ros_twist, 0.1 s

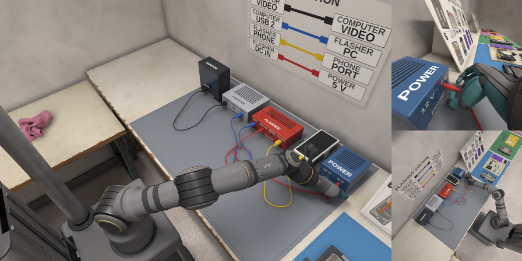R 648 -293 30, 65 -2 -76, -4 -100 0, 14, tips 14 20 90, 14 56 92, 6 37 59. Base. Camera 82 -457 796, 35 62 -70, 81 -58 -11

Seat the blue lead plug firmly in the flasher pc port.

twist: {linear: {x: 0.000, y: 0.000, z: 0.000}, angular: {x: 0.00, y: 0.00, z: 0.00}}
gripper: {position: 0.012}
thumb: {thumb_x: 0.000, thumb_y: 0.000, thumb_z: 0.000}
index: {index_x: 0.000, index_y: 0.000, index_z: 0.000}
middle: {middle_x: 0.000, middle_y: -0.001, middle_z: 0.013}
cmd_vel: {linear: {x: 0.000, y: 0.000}, angular: {z: 0.00}}
